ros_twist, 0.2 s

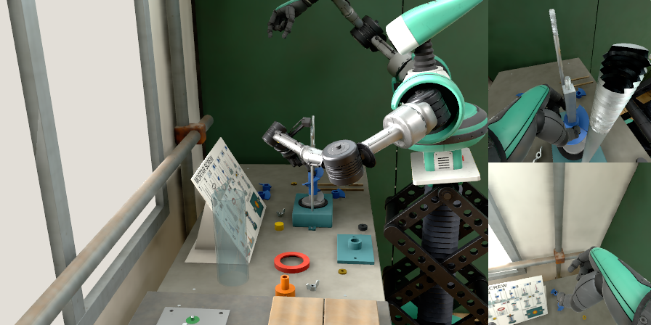R 520 -100 601, 23 45 -86, 89 -46 0, 28, tips 15 17 125, 15 76 126, 7 44 74, -10 41 66, -22 39 59. L 388 37 171, -52 -9 -85, -15 99 -2, 15, tips 15 -25 124, 15 -65 126, 7 -45 64, -10 -43 57, -22 -42 52. Base. Camera 146 1784 795, 25 -91 -32, -97 -25 -5

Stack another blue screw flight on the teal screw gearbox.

right_twist: {linear: {x: 0.000, y: 0.000, z: 0.000}, angular: {x: 0.00, y: 0.00, z: 0.00}}
right_gripper: {position: 0.028}
right_thumb: {thumb_x: 0.000, thumb_y: 0.000, thumb_z: 0.000}
right_index: {index_x: 0.000, index_y: 0.000, index_z: 0.000}
right_middle: {middle_x: 0.000, middle_y: 0.000, middle_z: 0.000}
right_ring: {ring_x: 0.000, ring_y: 0.000, ring_z: 0.000}
right_little: {little_x: 0.000, little_y: 0.000, little_z: 0.000}
left_twist: {linear: {x: 0.004, y: 0.000, z: 0.006}, angular: {x: 0.00, y: 0.00, z: 0.00}}
left_gripper: {position: 0.000}
left_thumb: {thumb_x: 0.000, thumb_y: 0.000, thumb_z: 0.000}
left_index: {index_x: 0.000, index_y: 0.000, index_z: 0.000}
left_middle: {middle_x: 0.000, middle_y: 0.000, middle_z: 0.000}
left_ring: {ring_x: 0.000, ring_y: 0.000, ring_z: 0.000}
left_little: {little_x: 0.000, little_y: 0.000, little_z: 0.000}
cmd_vel: {linear: {x: 0.000, y: 0.000}, angular: {z: 0.00}}
